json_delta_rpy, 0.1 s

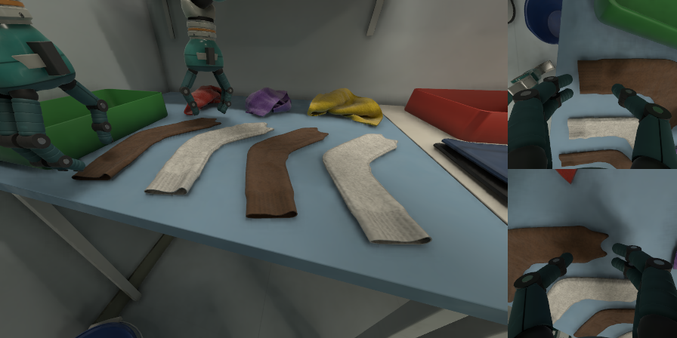R 663 -77 45, -1 6 -100, 23 -97 -6, 56, tips 0 -37 146, 12 36 147, -12 36 147. L 492 135 50, 7 -3 -100, 92 -38 7, 56, tips 0 37 145, 12 -36 147, -12 -36 147. Base. Head -20 35. Camera 182 -30 175, 77 -28 -58, -34 -94 0

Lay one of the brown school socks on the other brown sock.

{"right": {"position": {"x": -0.6, "y": 0.6, "z": -6.3}}, "left": {"position": {"x": -0.4, "y": 0.3, "z": -5.6}}}
